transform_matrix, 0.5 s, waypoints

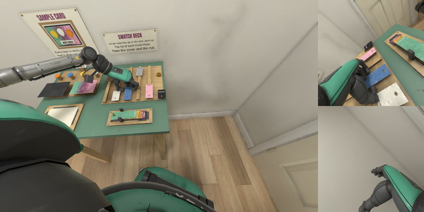R 502 -129 1256, 63 78 -4, 78 -62 11, 96, tips 15 -12 123, 21 106 124, 4 106 125, -13 107 122, -28 104 102. L 444 353 810, 1 0 -100, -43 90 0, 24, tips 16 -20 107, 16 -74 107, 6 -44 74, -10 -40 66, -22 -40 59. Base. Head 23 47. Camera 144 31 1244, 50 26 -82, 38 -92 -6
right matrix: -0.060 0.776 0.628 0.502 0.100 -0.622 0.777 -0.129 0.993 0.109 -0.040 1.256; gripper: 0.096; thumb: 0.015 -0.012 0.123; index: 0.021 0.106 0.124; middle: 0.004 0.106 0.125; ring: -0.013 0.107 0.122; little: -0.028 0.104 0.102
left matrix: -0.905 -0.426 0.008 0.444 -0.426 0.905 0.000 0.353 -0.008 -0.004 -1.000 0.810; gripper: 0.024; thumb: 0.016 -0.020 0.107; index: 0.016 -0.074 0.107; middle: 0.006 -0.044 0.074; ring: -0.010 -0.040 0.066; little: -0.022 -0.040 0.059
base: 0.000 0.000 0.000
head: 0.396 0.815

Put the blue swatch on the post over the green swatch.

right matrix: -0.060 0.776 0.628 0.502 0.100 -0.622 0.777 -0.129 0.993 0.110 -0.040 1.256
left gripper: 0.016; thumb: 0.017 -0.025 0.105; index: 0.018 -0.066 0.106; middle: 0.006 -0.044 0.072; ring: -0.010 -0.040 0.064; little: -0.021 -0.040 0.057
